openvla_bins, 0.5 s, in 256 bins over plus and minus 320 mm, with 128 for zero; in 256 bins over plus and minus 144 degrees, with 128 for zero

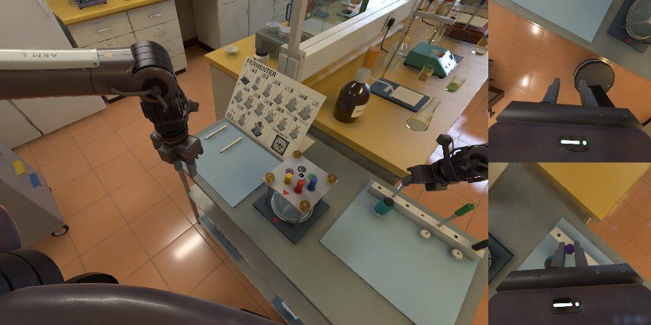R 530 57 723, 1 24 97, 100 0 -1, 16. L -156 18 600, 0 63 78, 88 36 -30, 37. Base. Camera 749, 0 -63 -78

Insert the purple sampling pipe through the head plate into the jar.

128 119 117 128 128 128 1 128 128 128 128 128 128 87 128 128 128
